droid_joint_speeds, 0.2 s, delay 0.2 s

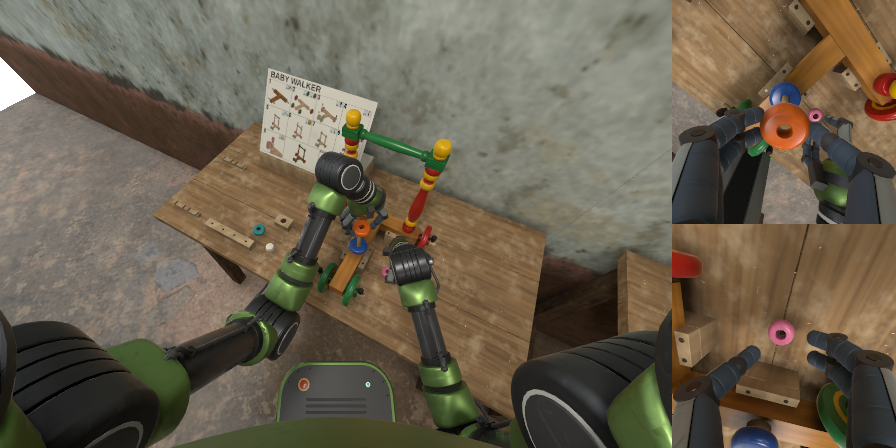R joints -13 -16 124 -16 -65 -157, 435 -170 74, 10 1 -100, -98 16 -9, 47, tips 0 -33 145, 12 31 147, -12 31 146. L joints -30 21 108 28 -100 143, 495 -70 211, 0 3 -100, 19 -98 -3, 43, tips 0 32 145, 12 -27 147, -12 -28 146. Torso joints 589. Base. Head 0 57. Camera 102 -1 841, 54 0 -84, 0 -100 0

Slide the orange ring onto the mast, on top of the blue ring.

[0.00, 0.00, 0.00, 0.00, 0.00, 0.00, 0.63, 0.000, 0.000, 0.000, 0.000, 0.000, 0.000, 0.000, 0.000, 0.000, 0.00, -0.06, -0.06, 0.00, 0.10, -0.06, 0.78, 0.000, 0.000, 0.000, 0.000, 0.000, 0.000, 0.000, 0.000, 0.000, 0.000, 0.000, 0.000, 0.00, 0.00, 0.00]
